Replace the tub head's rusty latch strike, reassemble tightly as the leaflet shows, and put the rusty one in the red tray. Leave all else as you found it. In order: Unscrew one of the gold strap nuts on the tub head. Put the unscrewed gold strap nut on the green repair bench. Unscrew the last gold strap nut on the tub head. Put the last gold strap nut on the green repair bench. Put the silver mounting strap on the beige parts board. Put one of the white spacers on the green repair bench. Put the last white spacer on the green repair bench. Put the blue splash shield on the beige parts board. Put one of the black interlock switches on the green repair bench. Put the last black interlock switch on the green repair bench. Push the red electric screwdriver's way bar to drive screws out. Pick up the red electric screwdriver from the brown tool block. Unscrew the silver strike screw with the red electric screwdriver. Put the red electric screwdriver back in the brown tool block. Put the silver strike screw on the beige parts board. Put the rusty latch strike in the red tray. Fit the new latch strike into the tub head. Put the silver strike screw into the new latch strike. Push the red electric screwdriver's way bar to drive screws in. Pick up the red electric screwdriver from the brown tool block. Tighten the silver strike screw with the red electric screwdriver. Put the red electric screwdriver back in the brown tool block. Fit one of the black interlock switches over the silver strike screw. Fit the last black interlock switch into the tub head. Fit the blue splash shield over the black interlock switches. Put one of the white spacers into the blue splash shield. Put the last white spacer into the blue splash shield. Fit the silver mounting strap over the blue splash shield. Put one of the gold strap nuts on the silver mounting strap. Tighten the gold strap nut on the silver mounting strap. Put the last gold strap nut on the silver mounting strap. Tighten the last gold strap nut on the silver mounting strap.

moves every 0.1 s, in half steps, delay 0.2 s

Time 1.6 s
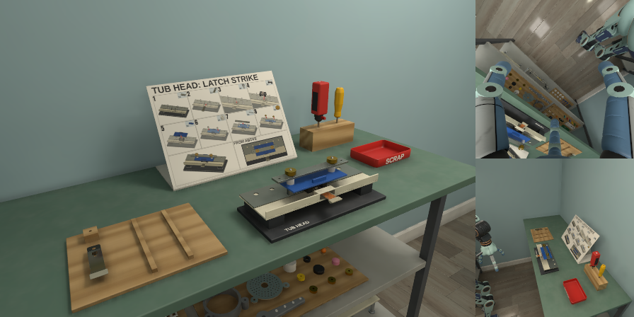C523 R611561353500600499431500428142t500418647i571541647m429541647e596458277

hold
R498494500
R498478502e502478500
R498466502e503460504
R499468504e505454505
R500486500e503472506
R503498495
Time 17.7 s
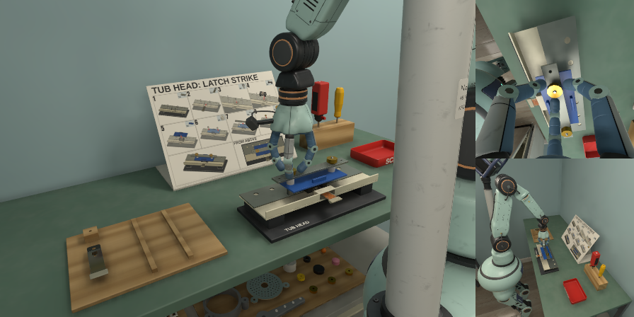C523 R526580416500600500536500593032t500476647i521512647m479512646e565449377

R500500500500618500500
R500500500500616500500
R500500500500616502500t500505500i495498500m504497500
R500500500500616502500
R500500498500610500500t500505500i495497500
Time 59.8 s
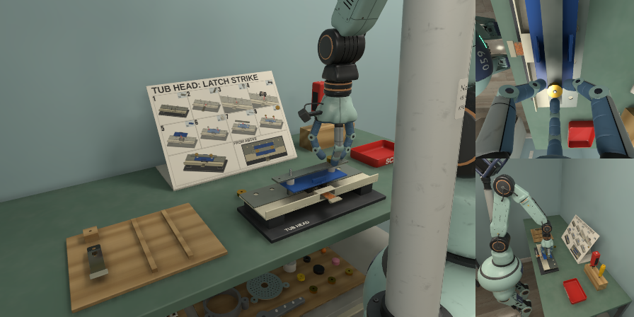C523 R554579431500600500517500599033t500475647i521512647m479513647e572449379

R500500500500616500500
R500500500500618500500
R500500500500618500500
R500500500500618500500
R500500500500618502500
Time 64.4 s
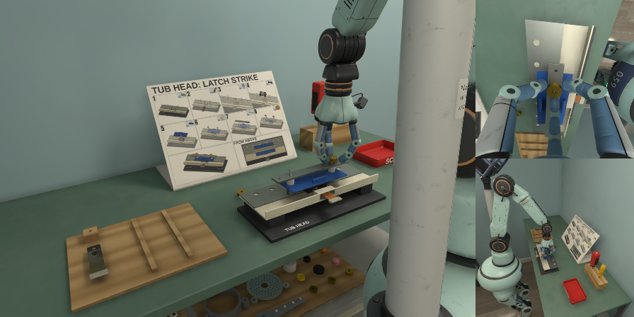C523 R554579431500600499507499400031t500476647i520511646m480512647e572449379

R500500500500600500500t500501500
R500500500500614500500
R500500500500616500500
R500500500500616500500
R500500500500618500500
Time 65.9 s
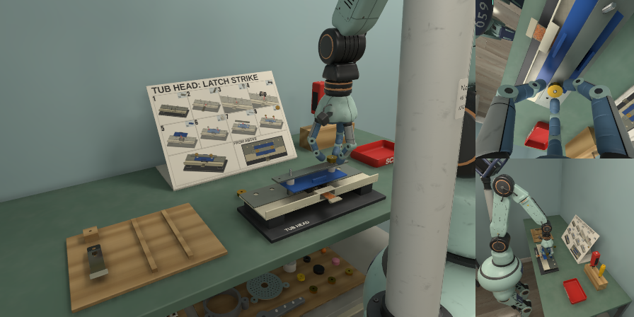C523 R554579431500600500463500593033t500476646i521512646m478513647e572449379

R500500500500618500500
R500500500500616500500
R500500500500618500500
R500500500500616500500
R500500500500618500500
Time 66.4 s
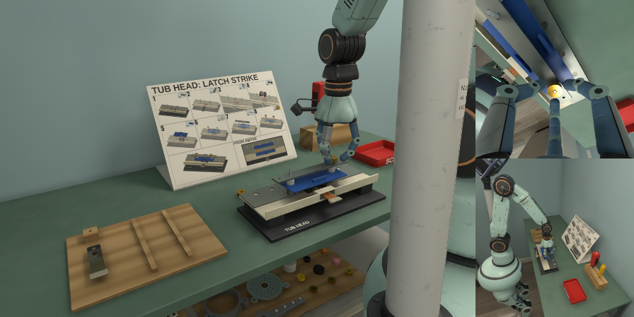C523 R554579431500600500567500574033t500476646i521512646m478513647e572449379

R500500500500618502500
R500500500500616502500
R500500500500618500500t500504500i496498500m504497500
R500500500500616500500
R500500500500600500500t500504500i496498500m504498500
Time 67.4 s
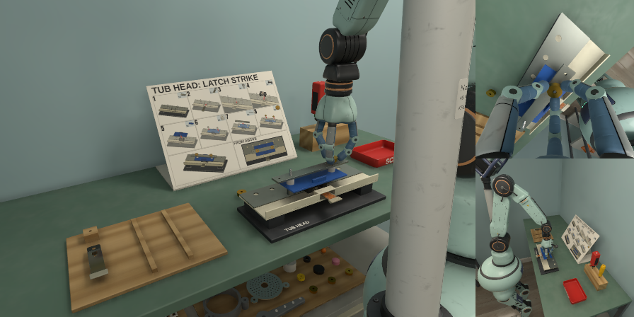C523 R554579431500600501557501418022t500481647i517510647m483510647e572448379

R500500500500442500500t500512493i484491490m516490489
R500500500500400500500m516491490
R500500500500386498500t500512494
R500498500500384498500
R500498498500384498500i486492492
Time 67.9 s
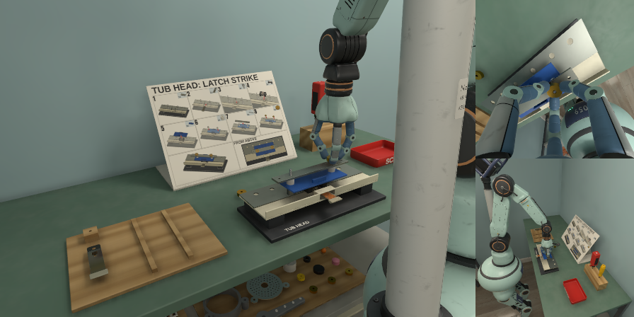C523 R554579431499600500585501447019t500482646i515509646m484508646e572449379

R500498498500382500500
R500498498500380500500
R500498498500382500500
R500498498500384498500
R500498500500382498500
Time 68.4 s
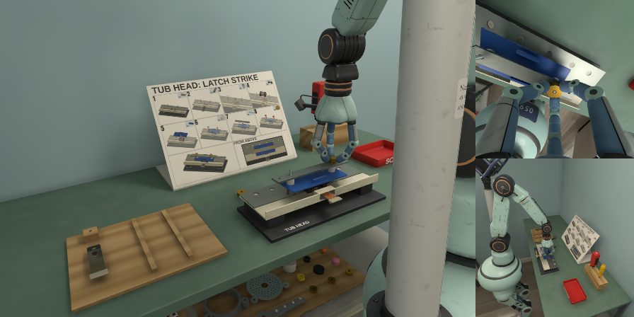C523 R554579431500600500586500551019t500482646i515508646m485509646e572449379

R500498500500380500500
R502498500500384500500
R502498500500382500500
R500498500500382500500
R500498500500382500500
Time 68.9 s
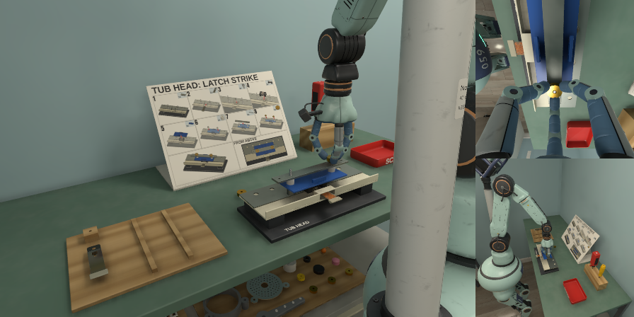C523 R554579431500600500493500600019t500482646i515508646m485509646e572449379

R502498500502384500500
R502498500502382500500
R500498500500382498500
R500498500500384498500
R500498500500384500500
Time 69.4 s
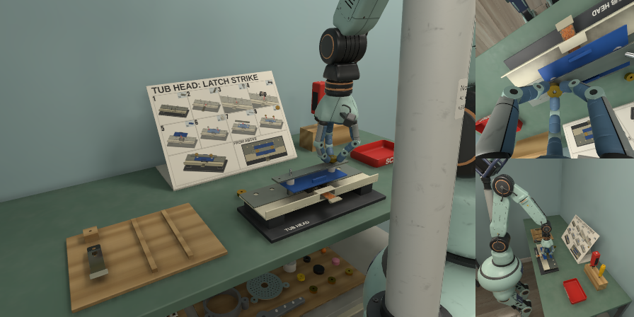C523 R554579431499600500407499538019t500482646i515508646m485509646e572448378

R500498500500382500500i485493492
R500498500500382500500
R500498500502382500500
R500498500502382500500t500508497i490495496m511494495
R500498500500382498500t500502499i498499499m503499499
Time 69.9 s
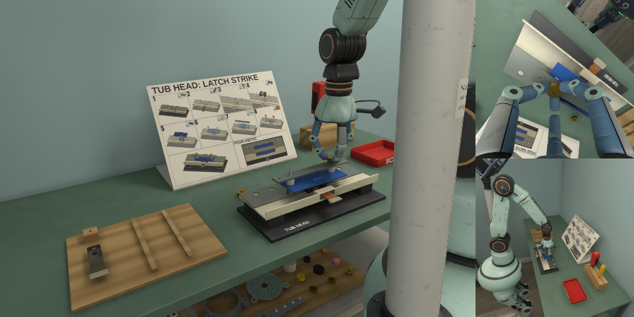C523 R554579431500600499424499435019t500482646i515509646m484509646e572449379

R498500500500396498500t500498500i501501500m499501500
R498500500500442500500t500496500i503501500m497502500
Rt500496500i503502500m496502500
hold
Ri502501500m498502500
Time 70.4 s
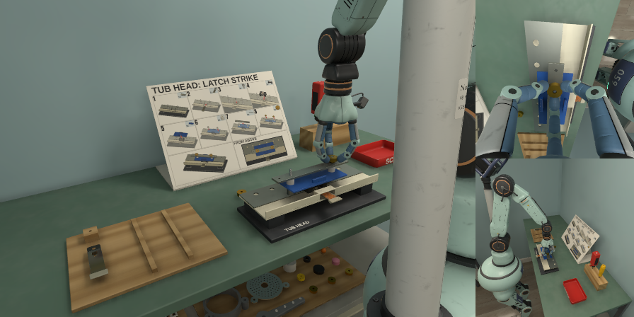C523 R554579431500600499506499400024t500479646i517510646m483509647e572449379

R500500500500514500500t500499500i502501500m499501500
R500500500500554500500t500499500i502501500m499501500
R500500500500590500500
R500500500500604500500t500499500
R500500500500608500500
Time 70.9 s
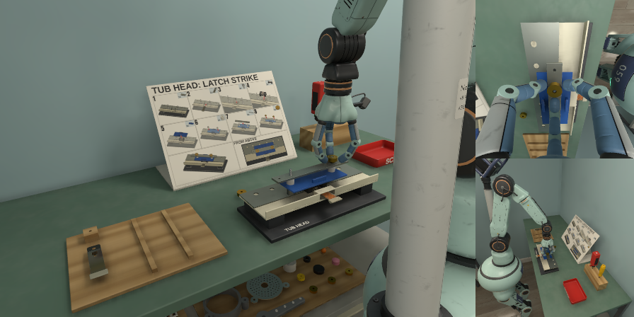C523 R554579431500600500489500401031t500477646i520512646m480512647e572449379

R500500500500610500500
R500500500500608500500
R500500500500606500500
R500500500500608500500
R502500500500608500500
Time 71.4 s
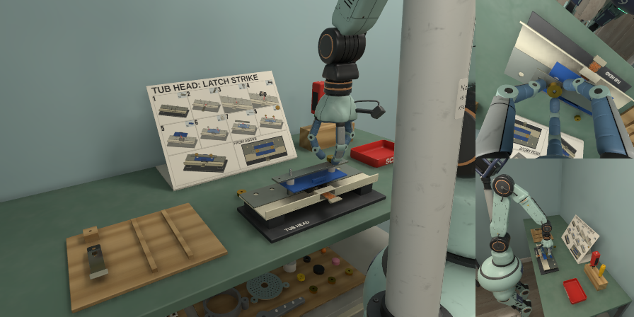C523 R554579431500600500410500457032t500476646i521512646m479512647e572448378

R502500500500608502500
R500500500500610502500
R500500500500608500500
R500500500498608500500
R500500500500608502500
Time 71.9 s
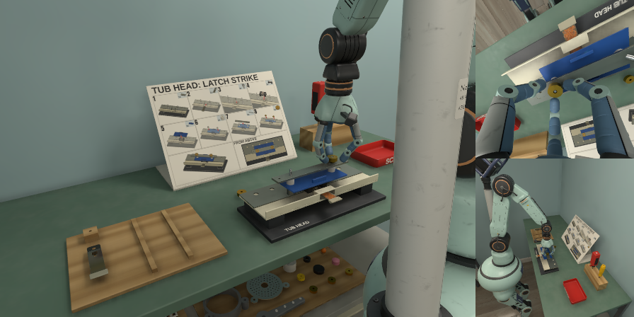C523 R554579431500600500422500562032t500476646i521512646m479512647e572448378

R500500500500608500500
R500500500500608500500
R500500500500608502500
R500500500500608502500t500504500i496498500m505497500
R500500500500608500500
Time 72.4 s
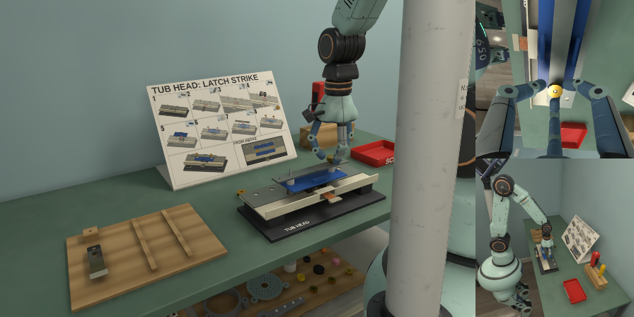C523 R554579431501600500502500600032t500476646i521512646m479512647e572448379

R500500500500594500500t500504500i496498500m505497500
R500500500500556500500t500504500i496497500m505497499
Rt500504500i496497500m505497500
Rt500501500i498499499m503499499
Rt500505497i492496495m508495495
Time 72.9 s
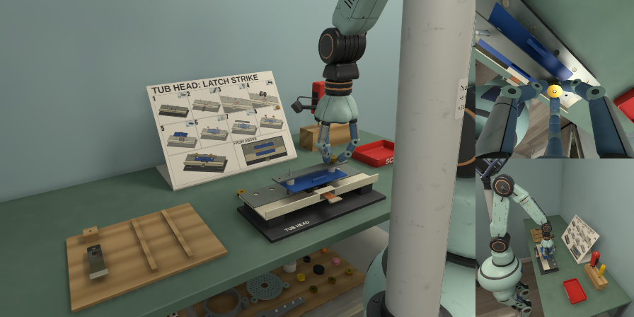C523 R554579431500600500576500565023t500480646i517510647m484509647e572448379

R500500500500486500500t500510495i486493492m514492491
R500500500500446500500t500513494i483491491m516490490
R500498500500408500500
R500498500500394500500i485492492
R500498500500392500500t500511495
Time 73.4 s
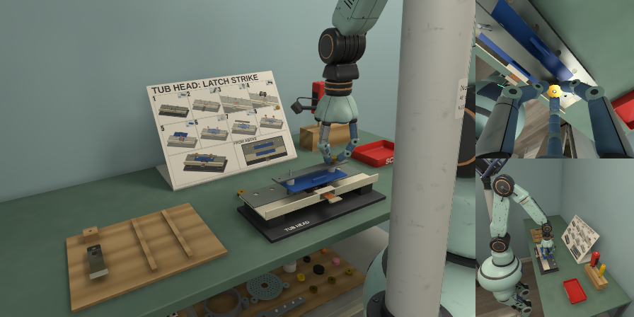C523 R554579431500600500564500577020t500481646i516509646m485508646e572448379

R500498500500392500500
R500500500500390500500
R500498498500390500500
R500498498500390500500
R500500500500390498500
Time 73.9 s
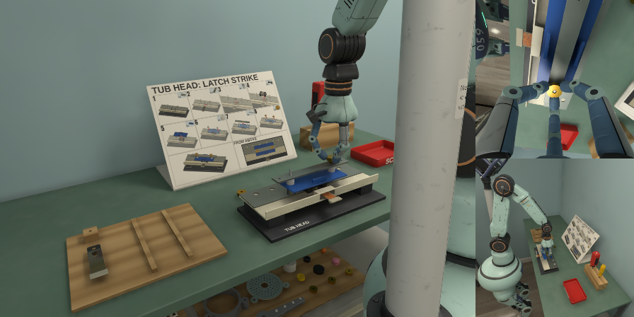C523 R554579431500600500460500592019t500482646i516509646m485508646e572449379

R500498500502392498500
R500498500500392500500
R500500500500390500500
R500500500500392500500
R500498500500390500500
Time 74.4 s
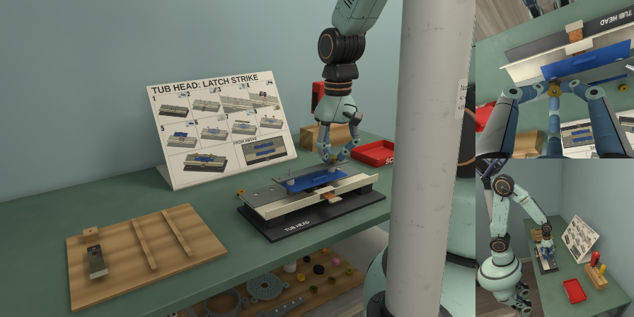C523 R554579431500600500403500522020t500482646i515509646m485508646e572449379

R500498500500392500500i486491492m517492491
R500500500502394500500
R502500500502392500500
R502500500500392498500
R500500500500390498500
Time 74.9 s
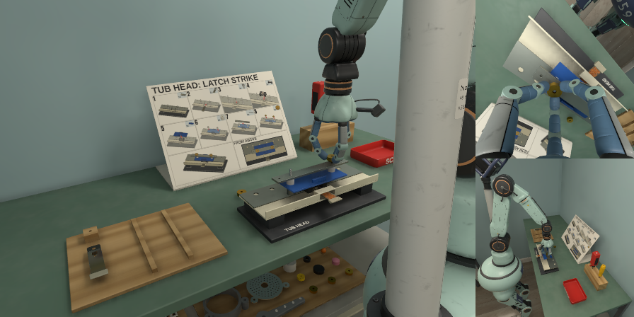C523 R554579431500600500430500429019t500482646i516509646m485509646e572448379

R500500500500406500500
R500500500500446500500i484493492m516491491
hold
R500498500502498500500
hold
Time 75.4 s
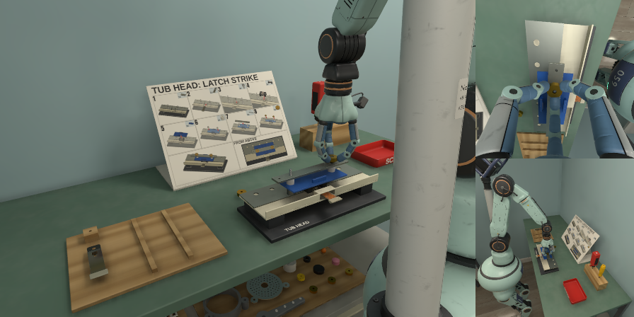C523 R554579431500600500507500400019t500482646i516509646m486509646e572448379

R500500500500500500500
R500500500
R500498500
R500494500
R500494500
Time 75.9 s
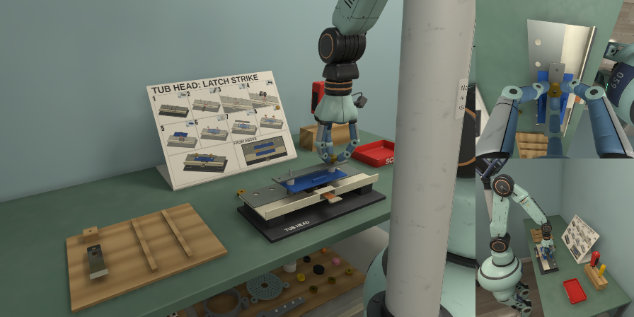C523 R554579431500600500508500400019t500482646i516509646m485509646e572448378

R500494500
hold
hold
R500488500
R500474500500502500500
